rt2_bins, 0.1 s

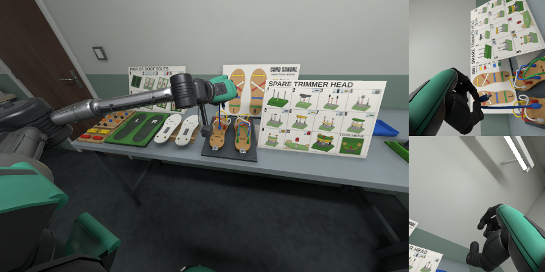R 482 -234 592, 75 0 -66, 66 0 75, 15, tips 17 26 106, 17 68 108, 6 44 74, -10 40 66, -21 39 59. L 566 205 247, 72 35 -60, -59 77 -25, 0, tips 16 -37 107, 19 -52 109, 7 -45 63, -10 -44 55, -22 -42 51. Base. Head 28 33. Camera 131 41 463, 67 39 -63, 46 -89 -5

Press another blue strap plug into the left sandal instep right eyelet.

0 128 128 128 128 128 128 215 128 128 128 128 128 128 128 128 128 128 128 128 128 128 128 129 128 118 128 127 127 255 128 128 128 128 128 128 128 128 128 128 128 128 128 128 128 128 128 128 128 128
